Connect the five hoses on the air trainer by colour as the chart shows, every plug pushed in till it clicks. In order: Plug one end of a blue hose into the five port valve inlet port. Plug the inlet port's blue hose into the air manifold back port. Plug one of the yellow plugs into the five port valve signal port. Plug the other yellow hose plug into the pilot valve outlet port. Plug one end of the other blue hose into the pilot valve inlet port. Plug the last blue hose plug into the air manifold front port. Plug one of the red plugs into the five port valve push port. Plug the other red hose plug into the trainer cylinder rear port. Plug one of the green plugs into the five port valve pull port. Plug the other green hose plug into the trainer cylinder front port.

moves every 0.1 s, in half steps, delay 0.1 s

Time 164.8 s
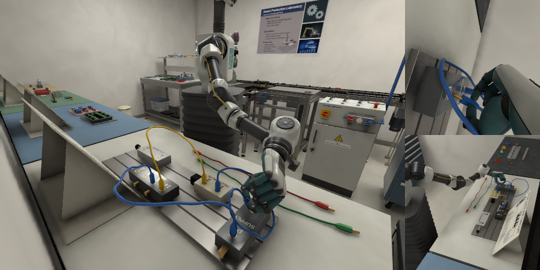C522 R527574333420557483521500402001t518535607i518557608m506545563r490543556l478542551e523537434

R510506507t504520487i505481486
R512504508t504519487i504482487
R512504508t504518488
R512498508t501520488i504481487
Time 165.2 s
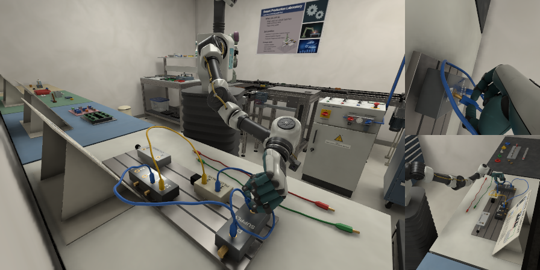C522 R529575333420558483521500402001t519535607i518557608m506545563r490543556l478542551e524537435

R515500507t501519488
R515502507i504481487
R516504508t502519489i504481487
R516502508
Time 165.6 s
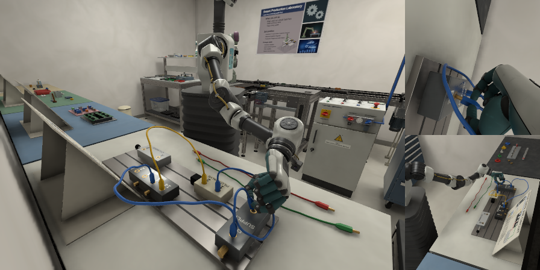C522 R530575333420557483521500402001t516535607i518557609m506545563r490543556l478542551e526537435

R516502508
hold
hold
hold
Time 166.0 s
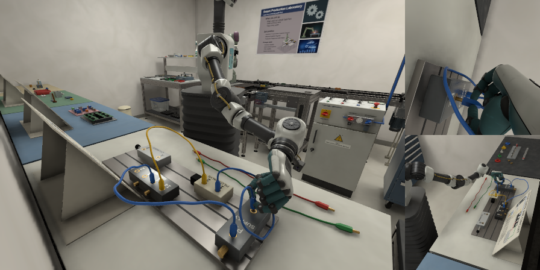C522 R531575333420557483521500402001t515536607i518558610m506545563r490543556l478542551e527537435

R509506509492500507500t505521486i505477483
R513508510484500517500t507526481i507473478
R513510510485500513500i507473477
R509512509491500505500t507527480i507472476
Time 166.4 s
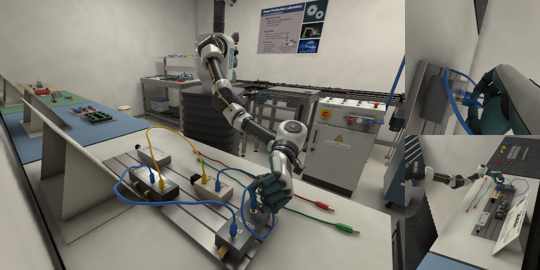C522 R532575334416550480521495402000t514536607i518558610m506545563r490543556l478542551e530538437

hold
hold
hold
hold
